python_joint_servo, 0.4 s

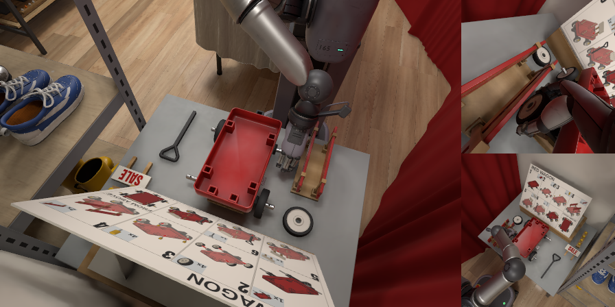R joints 132 31 46 114 92 59 -97, 463 -70 51, -26 -2 -97, 95 -16 -25, 66, tips 12 0 105, 18 79 106, 4 79 105, -10 75 103. Torso joints 650. Base. Camera 846 -149 653, -50 -11 -86, -21 98 0
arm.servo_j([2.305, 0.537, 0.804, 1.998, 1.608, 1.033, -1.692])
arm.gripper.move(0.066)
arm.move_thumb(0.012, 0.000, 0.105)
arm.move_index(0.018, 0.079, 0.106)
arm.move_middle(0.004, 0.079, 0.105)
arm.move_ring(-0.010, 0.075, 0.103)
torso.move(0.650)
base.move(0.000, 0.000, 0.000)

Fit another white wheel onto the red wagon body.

arm.servo_j([2.310, 0.435, 0.787, 1.960, 1.629, 1.143, -1.756])
arm.gripper.move(0.051)
arm.move_thumb(0.012, 0.010, 0.106)
arm.move_index(0.018, 0.073, 0.106)
arm.move_middle(0.004, 0.074, 0.105)
arm.move_ring(-0.011, 0.075, 0.103)
